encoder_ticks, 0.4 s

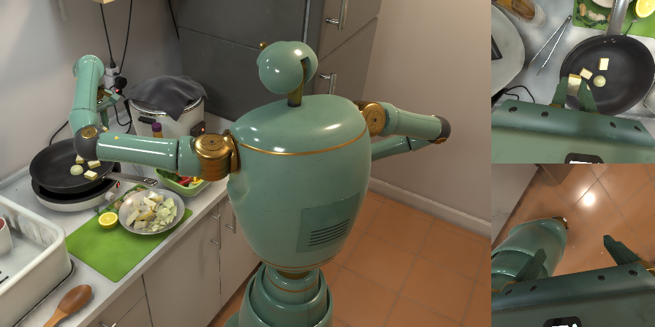R joints -16 74 -37 136 50 -77 85, 182 -321 711, 0 0 -100, 0 -100 0, 110. L joints 107 67 -82 82 142 -135 -88, 500 468 1060, -1 -1 -100, -44 90 0, 21. Torso joints 288. Base. Camera -798 551 1869, 71 -33 -61, -41 -91 1
1864,2892,1628,3597,2619,1176,3010,110,3266,2807,1119,2982,3658,517,1046,21,288,0,0,2048

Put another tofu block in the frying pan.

1864,2891,1628,3596,2620,1175,3010,110,3177,2776,1177,2733,3513,595,854,21,288,0,0,2048
